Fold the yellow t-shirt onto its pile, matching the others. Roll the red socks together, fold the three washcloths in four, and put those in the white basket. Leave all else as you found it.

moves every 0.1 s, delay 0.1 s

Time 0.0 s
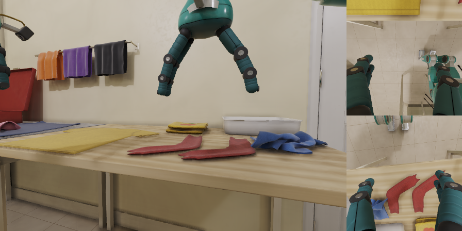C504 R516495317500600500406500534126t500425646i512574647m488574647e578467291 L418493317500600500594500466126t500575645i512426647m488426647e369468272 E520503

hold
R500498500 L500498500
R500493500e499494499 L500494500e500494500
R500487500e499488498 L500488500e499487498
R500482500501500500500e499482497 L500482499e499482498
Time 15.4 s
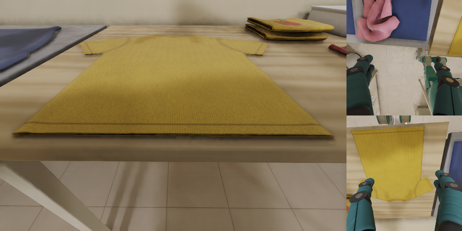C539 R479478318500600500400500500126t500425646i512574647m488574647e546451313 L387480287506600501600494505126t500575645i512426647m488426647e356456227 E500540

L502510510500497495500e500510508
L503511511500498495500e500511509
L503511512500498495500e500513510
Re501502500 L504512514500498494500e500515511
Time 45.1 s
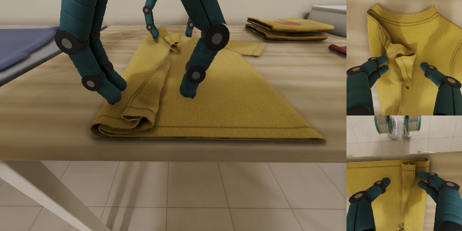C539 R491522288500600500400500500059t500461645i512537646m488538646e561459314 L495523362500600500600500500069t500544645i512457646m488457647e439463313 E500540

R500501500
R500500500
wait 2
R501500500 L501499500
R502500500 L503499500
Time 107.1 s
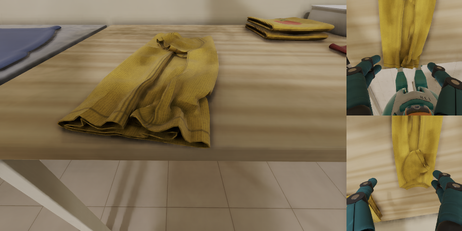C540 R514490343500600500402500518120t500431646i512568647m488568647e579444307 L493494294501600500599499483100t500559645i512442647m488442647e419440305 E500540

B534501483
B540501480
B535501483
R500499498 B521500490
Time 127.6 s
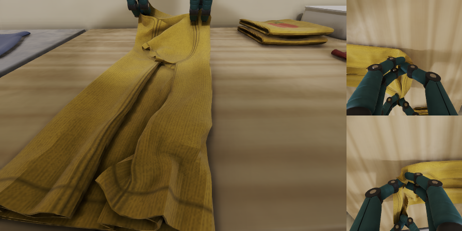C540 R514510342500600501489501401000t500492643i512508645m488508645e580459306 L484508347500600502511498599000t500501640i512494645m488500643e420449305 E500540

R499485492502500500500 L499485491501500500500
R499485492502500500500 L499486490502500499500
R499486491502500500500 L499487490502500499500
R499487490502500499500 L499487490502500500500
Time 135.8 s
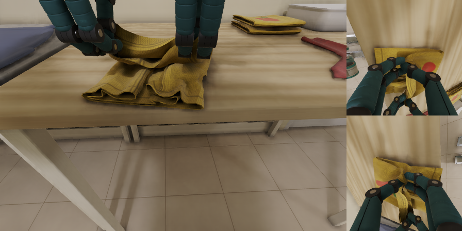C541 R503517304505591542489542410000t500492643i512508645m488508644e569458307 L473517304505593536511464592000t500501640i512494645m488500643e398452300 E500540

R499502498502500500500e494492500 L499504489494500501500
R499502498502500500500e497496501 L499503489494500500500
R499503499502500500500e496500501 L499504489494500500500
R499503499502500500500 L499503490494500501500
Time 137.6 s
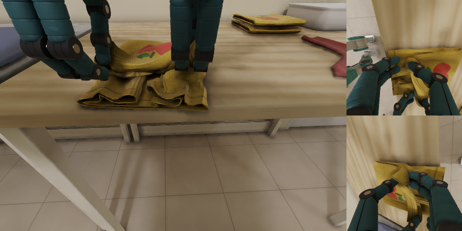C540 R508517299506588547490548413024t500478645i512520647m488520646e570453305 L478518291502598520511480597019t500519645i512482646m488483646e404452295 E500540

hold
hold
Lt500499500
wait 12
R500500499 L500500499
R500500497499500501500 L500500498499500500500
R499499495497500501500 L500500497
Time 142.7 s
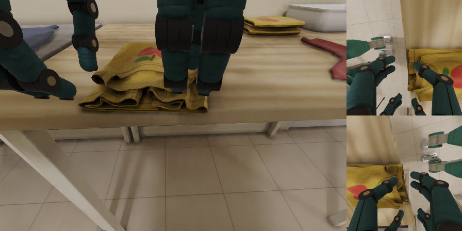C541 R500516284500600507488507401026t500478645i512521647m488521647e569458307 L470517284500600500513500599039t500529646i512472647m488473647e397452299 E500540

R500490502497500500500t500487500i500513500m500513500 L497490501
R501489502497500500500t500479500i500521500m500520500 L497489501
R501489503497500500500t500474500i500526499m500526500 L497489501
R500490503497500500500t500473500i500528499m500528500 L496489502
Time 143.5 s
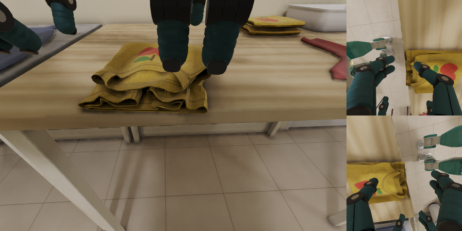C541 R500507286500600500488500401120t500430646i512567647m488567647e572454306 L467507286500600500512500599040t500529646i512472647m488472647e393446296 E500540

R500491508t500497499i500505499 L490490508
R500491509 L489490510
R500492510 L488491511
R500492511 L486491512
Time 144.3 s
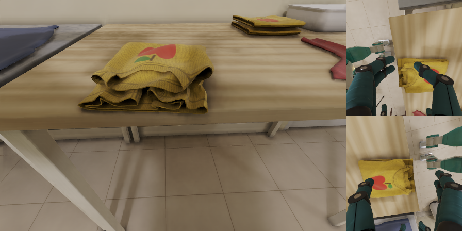C541 R500500295500600500488500401126t500425645i512574647m488574647e574450306 L456499296500600500513500599040t500529646i512472647m488472647e382443287 E500540

R500493515 L481492518
R500493517 L480492519
R500493518 L478492521
R500494518 L478493521
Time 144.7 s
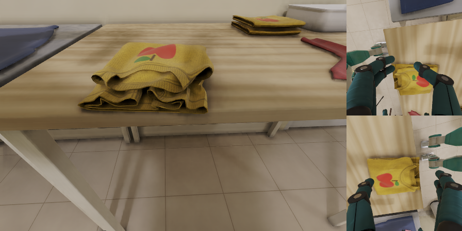C541 R500497302500600500488500401126t500425645i512574647m488574647e574449305 L447495305500600500513500599040t500529646i512472647m488472647e377442281 E500540

R500495517 L479494520
R500496515 L481494518
R499497513 L484495515
R499497510 L487497512
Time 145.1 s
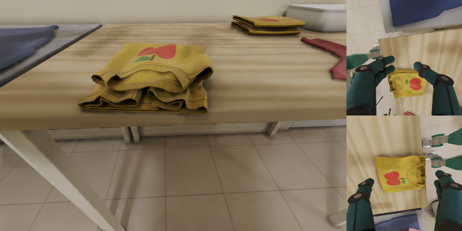C541 R500495310500600500488500401126t500425645i512574647m488574647e574449305 L438492313500600500513500599040t500529646i512472647m488472647e374442277 E500540

R500498507 L491498509
R500499505 L495498506
hold
hold
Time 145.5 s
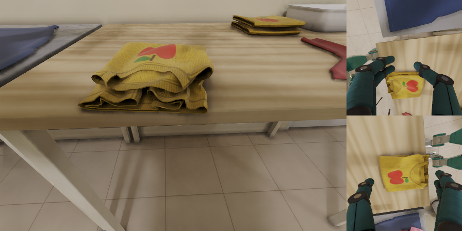C541 R500494313500600500488500401126t500425645i512574647m488574647e573449305 L435491317500600500512500599040t500529646i512472647m488472647e373443276 E500540

L500500500
hold
Rt500505500i500496500m500496499
R497503501t500506500i500495500m500490499
R493507502t500506500i500495500
R488513503t500505500i500495500m500496500
R484517503i500495500m500499500
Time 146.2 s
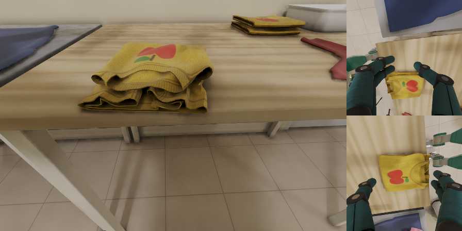C541 R499496313500600500488500401119t500430645i512569647m488565647e572449306 L435491317500600500512500599040t500529646i512472647m488472647e373443276 E500540

R483520503t500503500
R486522504t500502502i500498501m500496501e490509503
R490522503500501501500t500501500i500500499m500499500 Le500496498
R492523502t500504501i500496501m500496501
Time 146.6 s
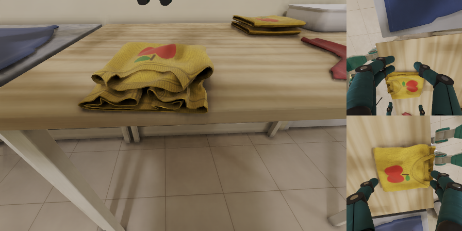C541 R492504314500600500488500401113t500434646i512564647m488564647e566454308 L435491317500600500513500599040t500529646i512472647m488472647e373443276 E500540

R494523502t500500499i500500499m500501499
R497525502i500501500
R498525502
R498525501m500501500
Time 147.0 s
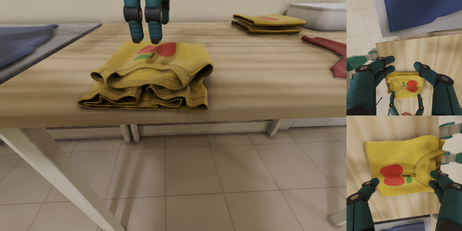C540 R495512311500600500488500401110t500436646i512563647m488563647e570457305 L441489312500600500511500599040t500529646i512472647m488472647e379439270 E500540

R499519501
R500512500
R500506500
hold
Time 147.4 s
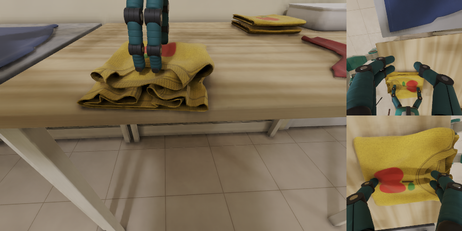C540 R495521312500600500488500401112t500435645i512564647m488564646e570462305 L441489312500600500511500599040t500529646i512472647m488472647e379439270 E500540

hold
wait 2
R500501500
hold
R500501500
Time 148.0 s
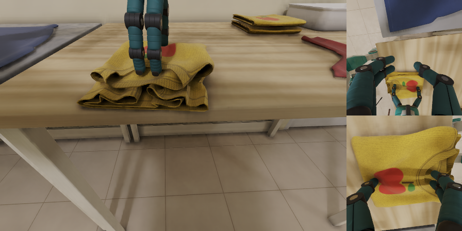C540 R495522312499600500488500401112t500435645i512564647m488564647e569463305 L441489312500600500511500599040t500529646i512472647m488472647e379439270 E500540

R500501500
R500502500
hold
hold
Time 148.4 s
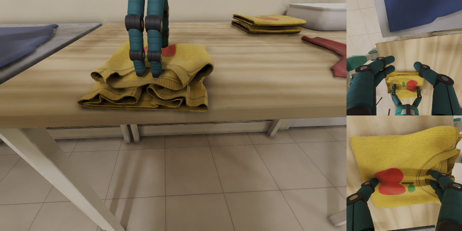C540 R495522312499600500488500401112t500435645i512564647m488564647e569463305 L441489312500600500511500599040t500529646i512472647m488472647e379439270 E500540

R500501500
R500502500
hold
hold
R500501500
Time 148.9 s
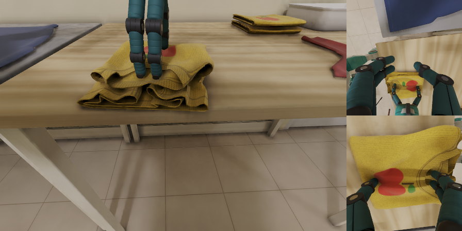C540 R495523312499600500488500401112t500435645i512564647m488564647e570463305 L441489312500600500511500599040t500529646i512472647m488472647e379439270 E500540

hold
R500501500
R500501500
hold
R500501500
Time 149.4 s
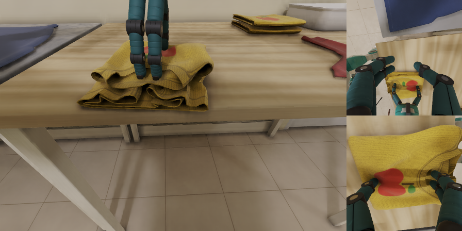C540 R495523312499600500488500401112t500435645i512564647m488564647e570464305 L441489312500600500511500599040t500529646i512472647m488472647e379439270 E500540

hold
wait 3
R500501500
R500502500
R500503500
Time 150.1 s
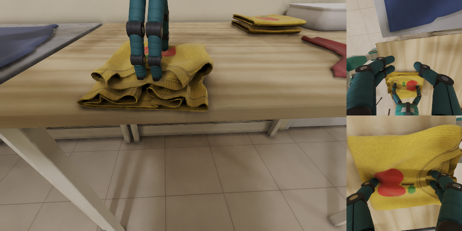C540 R495524312499600500488500401112t500435645i512564647m488564647e570464305 L441489312500600500511500599040t500529646i512472647m488472647e379439270 E500540

R500503500
hold
R500502500
R500502500
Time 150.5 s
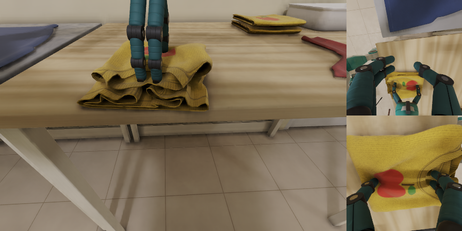C540 R495525312499600500488500401112t500435645i512564647m488564647e569464305 L441489312500600500511500599040t500529646i512472647m488472647e379439270 E500540

R500502500
hold
hold
R500501500
R500502500
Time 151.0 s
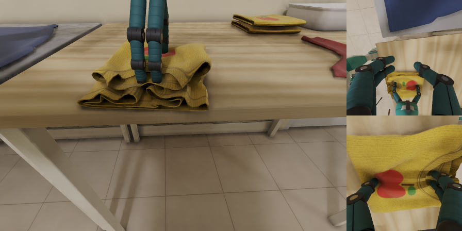C540 R495525312499600500488500401112t500435645i512564647m488564647e569465305 L441489312500600500511500599040t500529646i512472647m488472647e379439270 E500540

hold
hold
Rt500501500
R500501500
R500502500
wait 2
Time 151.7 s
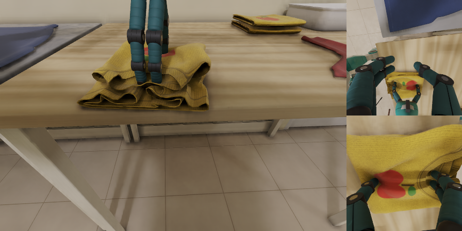C540 R495526312499600500488500401112t500435645i512564647m488564647e569465305 L441489312500600500511500599040t500529646i512472647m488472647e379439270 E500540

hold
hold
Rt500500501
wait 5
R501502501499501499500
R501502501499502499500
R501501502499503499500t500500499
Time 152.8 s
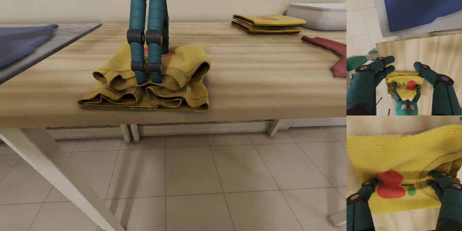C540 R495526312500600500487500401112t500435646i512564647m488564647e569465305 L441489312500600500511500599040t500529646i512472647m488472647e379439270 E500540

R501502503499505500500
R502502504499508500500
R503501504499510500500
R503502505500512500500
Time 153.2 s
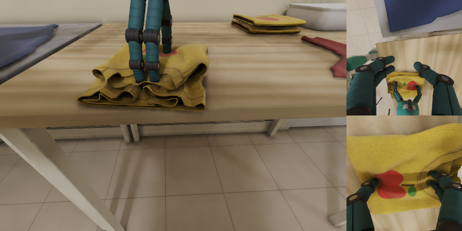C540 R495526313500600500479500402112t500435645i512564647m488564647e569465305 L441489312500600500511500599040t500529646i512472647m488472647e379439270 E500540

R502502506500514500500
R502501507499514500500
R503502507499515500500
R503502506500515500500t500500501
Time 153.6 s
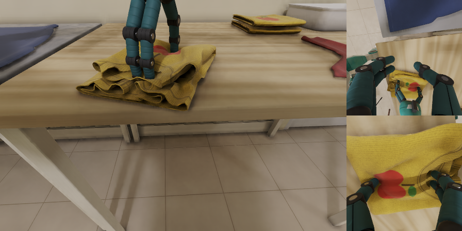C540 R496526315501600499460500408112t500435645i512564647m488564647e570466305 L441489312500600500511500599040t500529646i512472647m488472647e379439270 E500540

R503501506500515500500
R503502506500516500500
R503502506499516500500t500499500
R503502506499515500500
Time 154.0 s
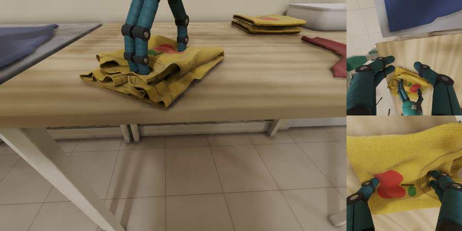C540 R497526318501600500440501420112t500435646i512564647m488564647e570466305 L441489312500600500511500599040t500529646i512472647m488472647e379439270 E500540

R503502506499515500500
R503502505500515500500
R503502505500515501500
R503502505499516501500
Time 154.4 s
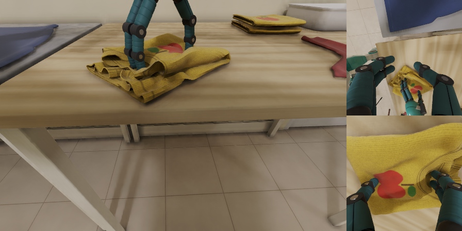C540 R498526320500600500423500437112t500435646i512564647m488564647e571467305 L441489312500600500511500599040t500529646i512472647m488472647e379439270 E500540

R502502505499516500500
R502502505499515500500
R502502504500515500500
R503502504500515500500
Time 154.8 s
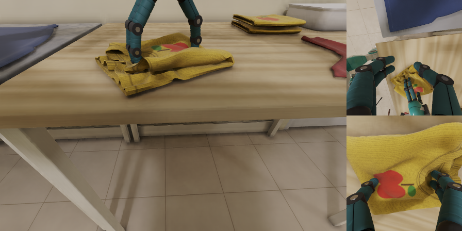C540 R499526322501600500412501453112t500435646i512564647m488564647e571467305 L441489312500600500511500599040t500529646i512472647m488472647e379439270 E500540

R502502504499515501500
R502502505499516501500
R502502504500516500500
R502502504500515500500
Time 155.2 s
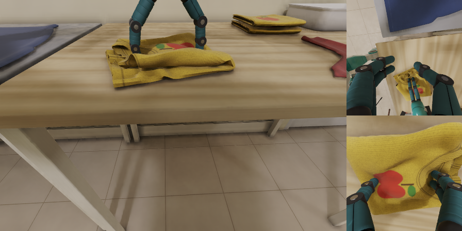C540 R500526324501600500403501474112t500435645i512564647m488564647e571468305 L441489312500600500511500599040t500529646i512472647m488472647e379439270 E500540

R502502504500515501500
R502502504500515501500
R502502503500516500500
R501502503499516500500t500501500
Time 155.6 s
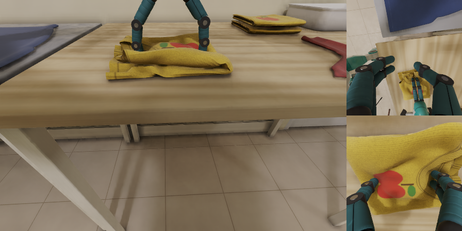C540 R500526326501600500400501496112t500435645i512564647m488564647e572468305 L441489312500600500511500599040t500529646i512472647m488472647e379439270 E500540

R501502503500515501500
R501502503500515501500
R502502503500515501500m500499501
R501502503500515500500
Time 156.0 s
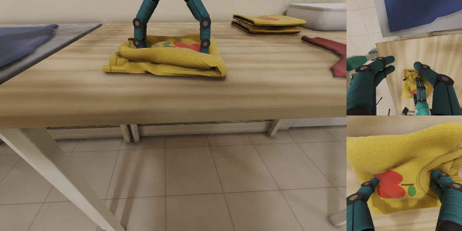C540 R501526327501600500402501518112t500435645i512564647m488564647e572469304 L441489312500600500511500599040t500529646i512472647m488472647e379439270 E500540

R501502503500516500500
R501502502500516501500
R502502502500515501500
R501503502499515500500
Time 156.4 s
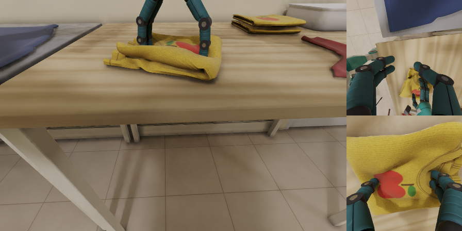C540 R501526328501600500408501540112t500435645i512564647m488564647e572469304 L441489312500600500511500599040t500529646i512472647m488472647e379439270 E500540

R501503502499515500500m500500499
R500502502500516501500t500500501
R501502502500516501500
R501502502500515500500
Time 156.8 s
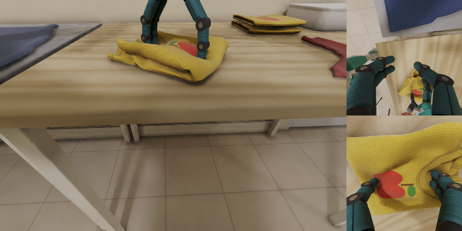C540 R502526329500600499419501559112t500435645i512564647m488564646e572470304 L441489312500600500511500599040t500529646i512472647m488472647e379439270 E500540

R501502502500515500500
R500502501500516500500
R500502501501516500500t500501500
R500502501501515501500
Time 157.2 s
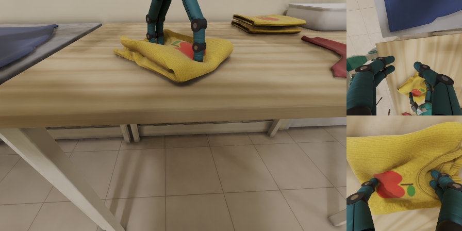C540 R502526330501600499434502576113t500434646i512564647m488564646e571471304 L441489312500600500511500599040t500529646i512472647m488472647e379439270 E500540

R500502501500515501500
R501502502500515500500
R500503501500515500500t500502500
R500502501501516501500m500501501
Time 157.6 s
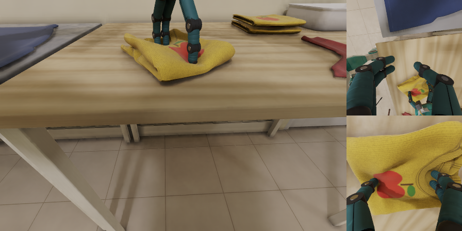C540 R502526330501600499452501588112t500434646i512564647m488564646e571471304 L441489312500600500511500599040t500529646i512472647m488472647e379439270 E500540

R500502501501516501500
R501502501500515500500
R500503500500514500500
R500503500500513500500
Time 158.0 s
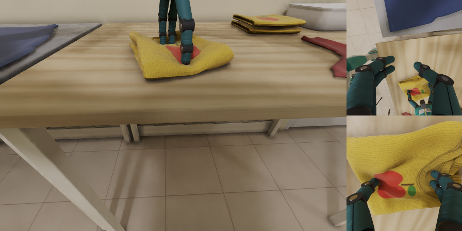C540 R502526331501600499473501596112t500435645i512564647m488565647e571472304 L441489312500600500511500599040t500529646i512472647m488472647e379439270 E500540

R500502500500512500500m500499500
R500502501501510500500
R500502501501508500500t500500501
R500502500500506500500
